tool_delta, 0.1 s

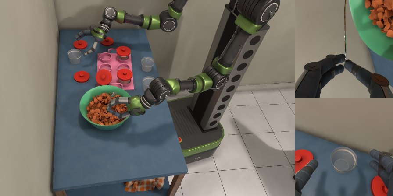R -272 943 1199, -79 54 -28, -47 -26 84, 100, tips 0 -59 146, 12 57 147, -12 58 147. L -66 881 704, -98 19 -6, 20 90 -38, 0, tips 0 9 144, 12 -5 146, -12 -5 146. Base. Camera 1839, 8 75 66, 99 -11 0

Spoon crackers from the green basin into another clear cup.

R501504516503488529501t500500500i500500500m500500500 L500500500500500500500t500475485i500520489m500525485
